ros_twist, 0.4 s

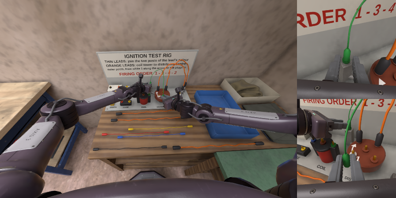R 578 -133 163, 83 37 -42, 41 -91 -1, 13. L 748 -44 132, 78 -46 -42, -51 -86 0, 22. Base. Head -3 48. Camera 136 -8 646, 66 -4 -75, -6 -100 0

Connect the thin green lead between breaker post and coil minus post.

right_twist: {linear: {x: 0.060, y: 0.083, z: 0.012}, angular: {x: 0.00, y: 0.00, z: 0.00}}
right_gripper: {position: 0.001}
left_twist: {linear: {x: -0.203, y: 0.155, z: 0.023}, angular: {x: 0.00, y: 0.00, z: 0.00}}
left_gripper: {position: 0.022}
cmd_vel: {linear: {x: 0.000, y: 0.000}, angular: {z: 0.000}}
head: {pan: 0.00, tilt: 0.00}
